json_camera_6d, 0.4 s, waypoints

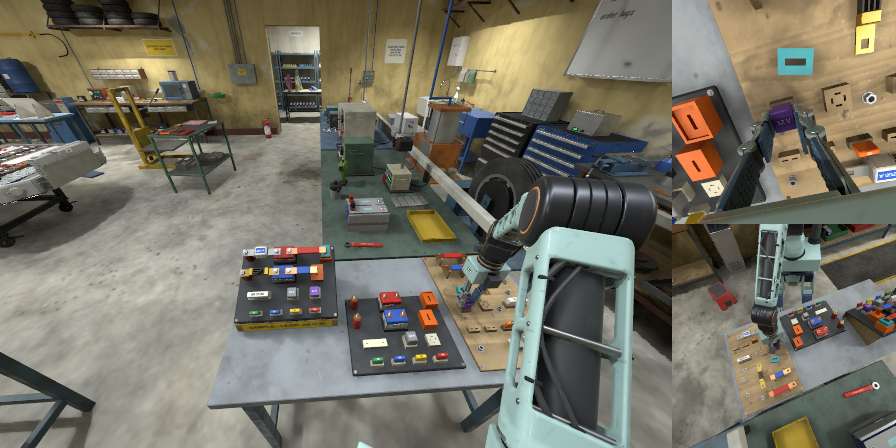R 438 256 748, 0 81 59, 100 -4 5, 27. Base. Camera 691, 0 -81 -59
{"arm": {"position": [0.438, 0.256, 0.748], "rotation": [-0.063, -0.590, 0.805, 0.998, -0.037, 0.051], "gripper": 0.027}, "base": [0.000, 0.000, 0.000]}

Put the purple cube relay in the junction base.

{"arm": {"position": [0.423, 0.233, 0.716], "rotation": [-0.062, -0.590, 0.805, 0.998, -0.037, 0.051], "gripper": 0.001}, "base": [0.000, 0.000, 0.000]}
